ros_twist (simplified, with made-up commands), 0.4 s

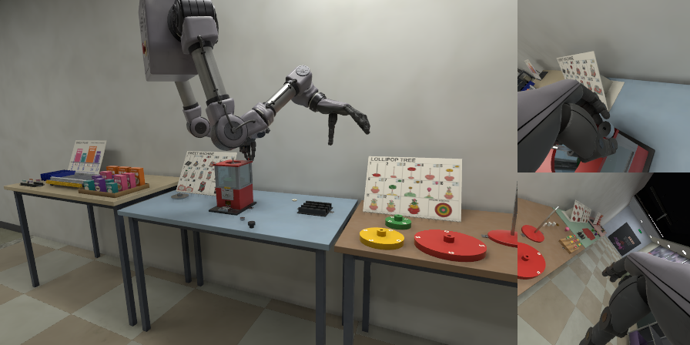R 479 -354 434, 5 -39 -92, 70 -64 31, 96, tips 15 -12 123, 26 105 124, 5 106 125, -16 106 122, -40 102 103. L 445 434 271, 1 -1 -100, 9 -100 1, 32, tips 15 -23 124, 23 -70 125, 5 -70 125, -11 -40 66, -27 -38 59. Base. Camera -170 -1156 524, 38 91 -20, 92 -39 -4

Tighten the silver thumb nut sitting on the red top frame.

right_twist: {linear: {x: 0.000, y: 0.000, z: 0.000}, angular: {x: 0.00, y: 0.00, z: 0.00}}
right_gripper: {position: 0.096}
right_thumb: {thumb_x: 0.000, thumb_y: 0.000, thumb_z: 0.000}
right_index: {index_x: 0.000, index_y: 0.000, index_z: 0.000}
right_middle: {middle_x: 0.000, middle_y: 0.000, middle_z: 0.000}
right_ring: {ring_x: 0.000, ring_y: 0.000, ring_z: 0.000}
right_little: {little_x: 0.000, little_y: 0.000, little_z: 0.000}
left_twist: {linear: {x: -0.003, y: -0.001, z: 0.000}, angular: {x: 0.01, y: -0.01, z: 1.84}}
left_gripper: {position: 0.032}
left_thumb: {thumb_x: 0.000, thumb_y: 0.000, thumb_z: 0.000}
left_index: {index_x: 0.000, index_y: 0.000, index_z: 0.000}
left_middle: {middle_x: 0.000, middle_y: 0.000, middle_z: 0.000}
left_ring: {ring_x: 0.000, ring_y: 0.000, ring_z: 0.000}
left_little: {little_x: 0.000, little_y: 0.000, little_z: 0.000}
cmd_vel: {linear: {x: 0.000, y: 0.000}, angular: {z: 0.000}}
